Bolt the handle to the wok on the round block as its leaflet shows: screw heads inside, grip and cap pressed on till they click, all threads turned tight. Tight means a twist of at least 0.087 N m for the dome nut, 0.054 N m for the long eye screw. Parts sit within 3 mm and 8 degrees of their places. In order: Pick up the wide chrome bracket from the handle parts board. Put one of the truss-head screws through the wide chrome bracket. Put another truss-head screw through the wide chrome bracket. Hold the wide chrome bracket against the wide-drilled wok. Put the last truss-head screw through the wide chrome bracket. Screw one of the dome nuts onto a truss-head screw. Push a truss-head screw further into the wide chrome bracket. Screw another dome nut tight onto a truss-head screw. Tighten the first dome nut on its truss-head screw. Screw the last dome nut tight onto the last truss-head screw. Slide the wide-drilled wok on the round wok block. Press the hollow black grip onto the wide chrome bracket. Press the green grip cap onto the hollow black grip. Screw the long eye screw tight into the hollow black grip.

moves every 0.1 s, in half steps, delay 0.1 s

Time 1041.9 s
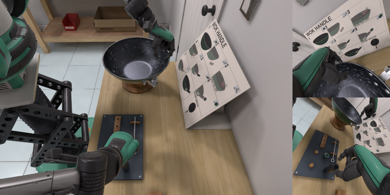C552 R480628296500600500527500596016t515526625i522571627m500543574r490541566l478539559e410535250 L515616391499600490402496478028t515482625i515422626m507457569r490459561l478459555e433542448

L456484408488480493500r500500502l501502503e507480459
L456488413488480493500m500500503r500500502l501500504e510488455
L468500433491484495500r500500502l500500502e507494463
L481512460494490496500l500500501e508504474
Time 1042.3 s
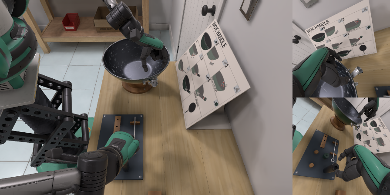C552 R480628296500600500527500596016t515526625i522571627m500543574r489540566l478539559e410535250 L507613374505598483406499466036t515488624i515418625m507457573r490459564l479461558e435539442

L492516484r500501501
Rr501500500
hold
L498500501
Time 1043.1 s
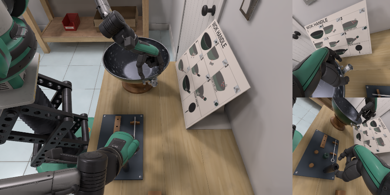C552 R480629296500600500527499596020t515523625i522573627m500543574r490541566l478539559e411535250 L505616369508598481407500462032t515486624i515421625m507457574r490460566l478461559e436540438

R502518504 L504534503500498500500t500499500m500499500
R502520504 L503528501t500497500i500505500
R503522501 L502518499t500496500i500504500
R501524502 L500510500t500496500
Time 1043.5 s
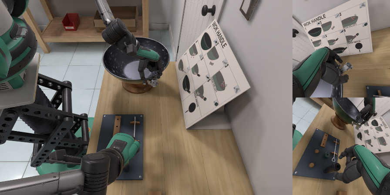C552 R481632297500600500527500596027t515518625i521578627m500543574r490541566l478539559e412537250 L505622369508598481408500462026t515482624i515426625m507456574r490460566l479461559e437543438

R500528500i499500500 L500510500t500499500i500501500
R500528500 L500510500t500496499i500506499m500500499e504518500
R500528500 L501510497t500498500i500501500m499500500e504526505
R500522500 L502506499t500497499i500504499
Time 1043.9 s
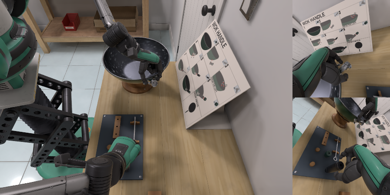C552 R481638297500600501527499596028t515518625i521578627m500543574r490541566l478539559e414541249 L505624369508598481408500462021t515479624i515430625m507456574r490460566l479461559e437546437

R500516500i499500500 L502504499500500500500t500500501i500498500
R500508500
hold
Rm499501501
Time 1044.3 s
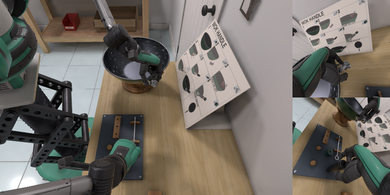C552 R481641297500600501527499596028t515518625i520578627m500543574r490541566l478539559e416543249 L506625369508598481408500462019t515477625i515431625m506456574r490460566l479461559e438548438

Ri499500500m500501501
Lt500495499i500501500
Rm501501502 Lt500493499i500503500
Rm501502502
Rm502502502 Lt500496500i500503500
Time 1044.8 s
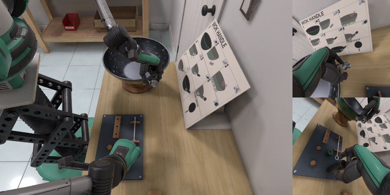C552 R481641297500600500527499596028t515518625i520579627m501543574r490541566l478539559e416543249 L506625369508598481408500462013t515472624i516432625m506456574r490460566l479461559e438548438

Lt500497500i500503500
Ri499498500m502501502 Lt500497500i500503500
Lt500497500i500503500
Rm501501503 Lt500497500i500504500
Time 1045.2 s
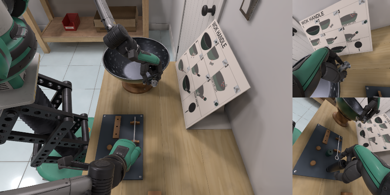C552 R481641297500600501527499596029t515518625i519579627m502544574r490541566l478539559e416543249 L506625369508598481408500462009t515469624i516435625m506456574r490460566l479461559e438548438

Ri499499500 Lt500497500
Rm501501503 Lt500501500i500504500
Ri499499500m501500502 Li500504500
Ri499499500 Li500504500
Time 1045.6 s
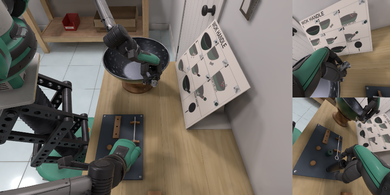C552 R481641297500600501527499596029t515518625i519579627m503545574r490541566l478539559e416543249 L506625369508598481408500462005t516467624i516438625m506456574r490460566l479461559e438548438

Rm501500502 Li500504500
Ri499500500m501500502 Li500504500
Li500505500
Ri499499499m502500502 Lt501488497i502511496m500500499r500500499l500500499
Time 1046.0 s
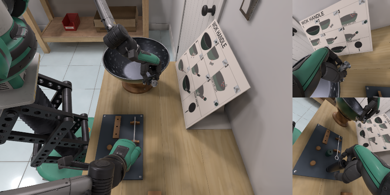C552 R481641297500600501527499596028t515518625i518578627m505544574r490541566l478539559e416543249 L506625369508598481408500461004t515469624i516443626m506456574r490460566l479461559e438548438

Rm502500502 Lt502479493i504520491m501500497r500500497l500500497
Ri499499499m503499502 Lt501483495i503516493
Ri499500500 Lt501481493i502518492m500500497r500500497
Rm502500501 Lt500477491i501521490m500500497r500500497l501499498
